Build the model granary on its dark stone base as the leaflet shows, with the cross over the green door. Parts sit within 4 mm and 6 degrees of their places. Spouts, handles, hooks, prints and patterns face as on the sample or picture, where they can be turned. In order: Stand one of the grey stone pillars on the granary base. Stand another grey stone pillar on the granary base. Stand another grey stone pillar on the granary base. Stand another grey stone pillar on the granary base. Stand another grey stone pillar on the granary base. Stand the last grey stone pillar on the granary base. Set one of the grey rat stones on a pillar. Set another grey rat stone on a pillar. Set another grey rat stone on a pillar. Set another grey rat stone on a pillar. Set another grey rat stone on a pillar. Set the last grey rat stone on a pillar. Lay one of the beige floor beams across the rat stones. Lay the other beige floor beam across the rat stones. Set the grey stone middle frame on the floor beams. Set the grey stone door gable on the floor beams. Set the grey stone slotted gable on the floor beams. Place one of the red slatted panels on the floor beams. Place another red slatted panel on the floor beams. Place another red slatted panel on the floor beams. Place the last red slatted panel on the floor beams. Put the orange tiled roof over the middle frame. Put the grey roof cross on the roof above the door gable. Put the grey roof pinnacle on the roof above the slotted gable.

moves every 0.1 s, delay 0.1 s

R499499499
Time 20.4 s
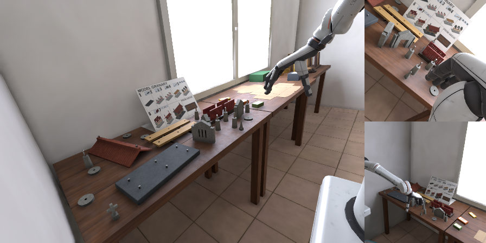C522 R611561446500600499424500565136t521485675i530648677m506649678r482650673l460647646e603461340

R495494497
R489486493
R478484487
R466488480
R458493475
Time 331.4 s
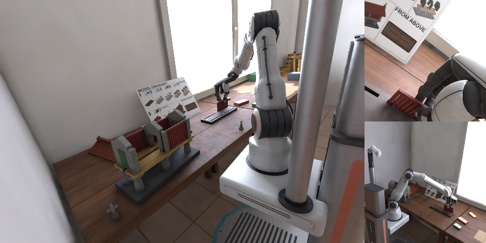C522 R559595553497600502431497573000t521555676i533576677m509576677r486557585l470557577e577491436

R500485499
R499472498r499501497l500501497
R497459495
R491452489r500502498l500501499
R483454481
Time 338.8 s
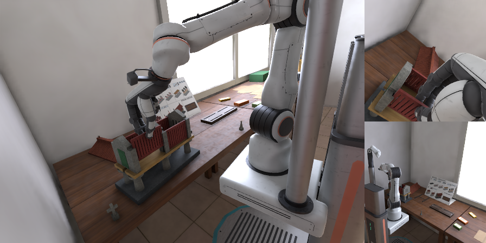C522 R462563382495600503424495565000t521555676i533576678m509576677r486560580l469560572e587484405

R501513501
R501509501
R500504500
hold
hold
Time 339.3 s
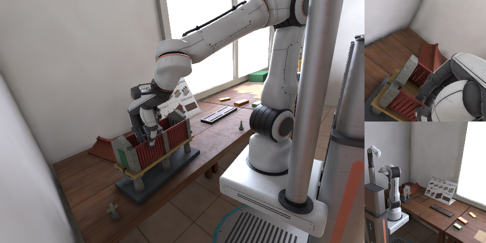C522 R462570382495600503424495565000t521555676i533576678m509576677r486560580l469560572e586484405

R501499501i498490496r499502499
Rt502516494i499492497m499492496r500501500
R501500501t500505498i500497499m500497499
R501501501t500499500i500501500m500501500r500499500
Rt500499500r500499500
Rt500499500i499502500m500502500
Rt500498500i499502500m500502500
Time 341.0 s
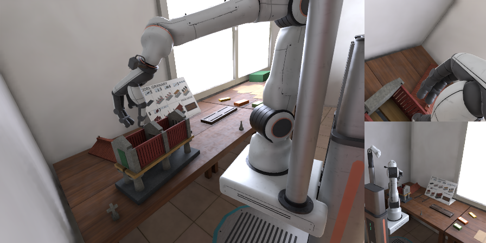C522 R449556396497600501407497537029t521541677i533591678m509592677r486558590l470556583e587484401

R474502530500482502500
R475503530500483501500r500500502
R475503529500483501500
R474503530499482502500
R473503530499481502500
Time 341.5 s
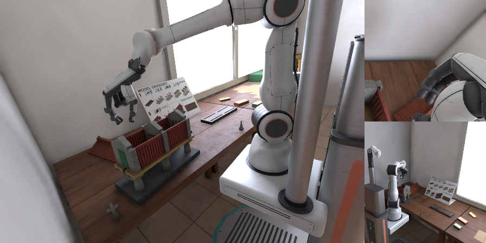C522 R435557412497600500400497502029t521541677i533591678m509592677r486557594l470555585e573483398

R473503530500482501500
R474504530500482501500
R474505529500481501500
R475506529500481500500
R475509529500482500500
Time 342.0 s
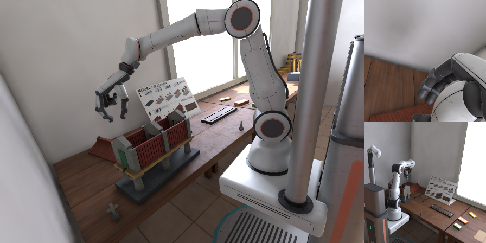C522 R419559428497600498406497466029t521541677i533591678m509592677r486557594l470555585e550486407

R476513528500482501500
R478519525500482501500
R479523523500481500500
R482528520500481500500
R486532517500482500500
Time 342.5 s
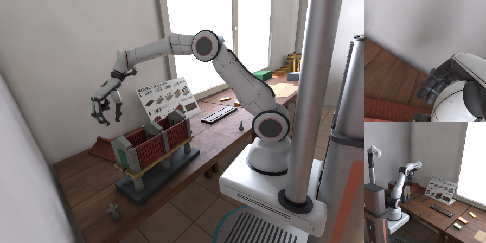C522 R406569443498600497424497435029t521541677i533591678m509592677r486557594l470555585e524501422

R490537513500482500500
R492541509500483500500
R495540506500487500500
R498534503500493500500
R500519501
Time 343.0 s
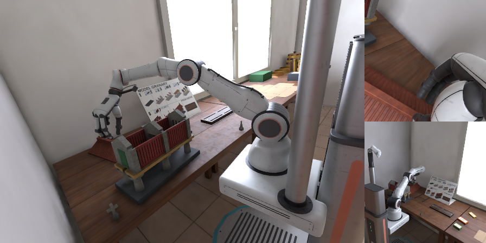C522 R401590448499600497447497415029t521541677i533591678m509592677r486557594l470555585e508522433

R501505500
hold
hold
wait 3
R502498499
hold
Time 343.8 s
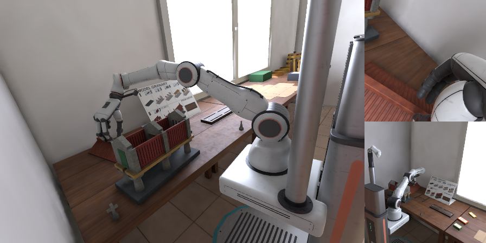C522 R401593448499600497447497415029t521541677i533591678m509592677r486557594l470555585e506524434

hold
hold
R502507501
R502514501
R502515501
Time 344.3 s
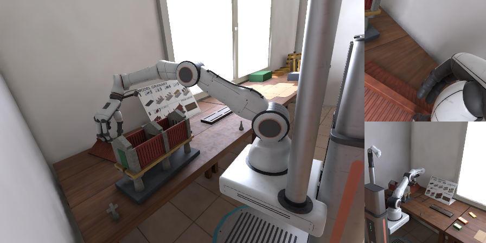C522 R401595448499600497447497415029t521541677i533591678m509592677r486557594l470555585e507524433

R501510500
R501505500
R501501500
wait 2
Rt500503500i500498500m500498500
R501500500t500506500i500496500m500496500
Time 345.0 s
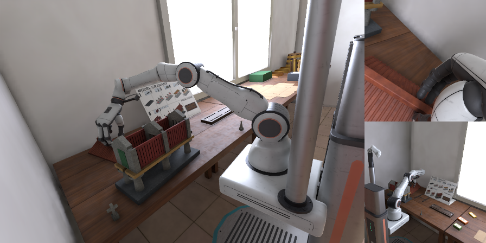C522 R401600448499600497447497415029t521541677i533591678m509592677r486557594l470555585e506525434

hold
Rt500505500i500496500m500496500
Rt500505500i500496500m500496500
Rt500500499i500496500m500496500
Rt500499499i500496500m500496500
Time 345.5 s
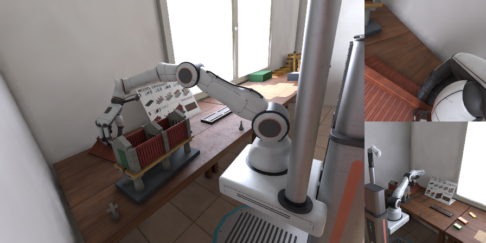C522 R401600448499600497447497415016t522548677i533585678m509585678r486557594l470555585e506525434

Rt500508498i500498499m500498499l501500499
Rt502523493i499492497m499493496r499500497l501501497
Rt504536487i498486494m499487493r500500496l501501496
Rt504538484i497483493m499484492r500500496l501501496
Rt504536485m499483492r500500496l501501496
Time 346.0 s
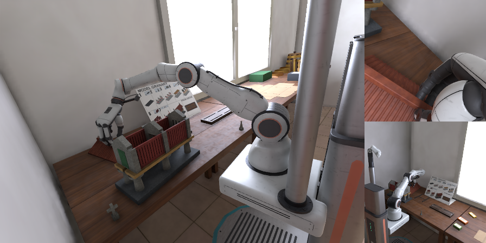C522 R401600448499600497447497415012t522551676i534584678m509584677r486557591l470556582e506525434

Rr500500496l501501497
R502497500i497482493r500500496l500501497
R502489500r500501496l500500497
R502477500r499501496l500501497
R501461500
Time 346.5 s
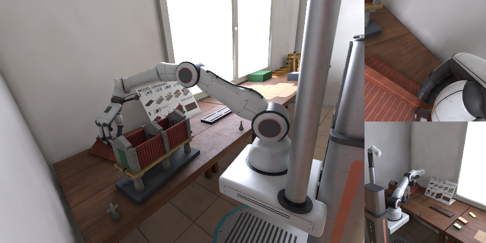C522 R401598448499600497447497415012t521551676i534584677m509584677r486558584l470557576e506524434

R501450500r499501496l500501497
R501444500
R502442499r500502498l500501498
R503443499500503500500
R505447498500506500500r500502499
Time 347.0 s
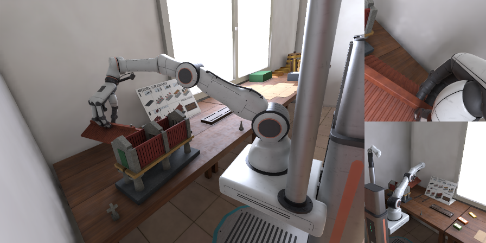C522 R401570448499600497447497415012t521551676i534584677m509584677r486559580l469559573e506525434

R507457496500510500500
R509468494500513500500
R512474492500515500500
R516477490500517500500
R519478487500518501500
